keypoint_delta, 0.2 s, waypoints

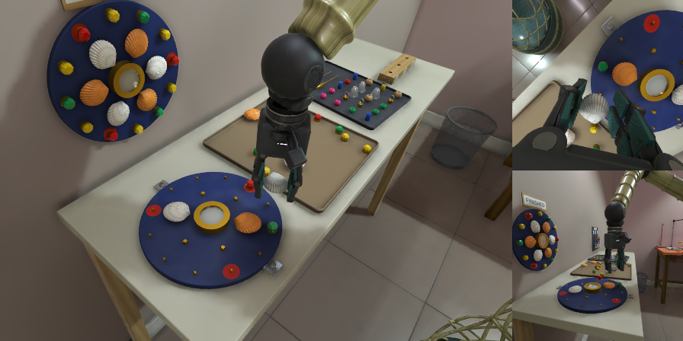R 64 439 431, 0 100 0, -99 0 11, 46. Base. Camera 523, 4 69 73, 100 -6 0

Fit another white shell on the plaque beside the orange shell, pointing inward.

R468503461490501503507500495 B500500500
